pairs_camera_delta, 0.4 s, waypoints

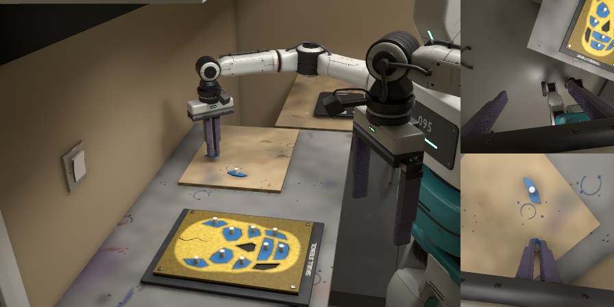R -51 -9 1605, 5 89 46, -91 23 -34, 11. L 241 94 853, 6 89 46, -24 -44 87, 128. Base. Camera 779, -6 -89 -46

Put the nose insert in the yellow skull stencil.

R: position x=+8 y=+1 z=-48 rotation rx=+0.4 ry=+2.7 rz=+1.0 grip=-11 | L: position x=+0 y=+0 z=+0 | base forward=+0 left=+0 turn_left=+0.0
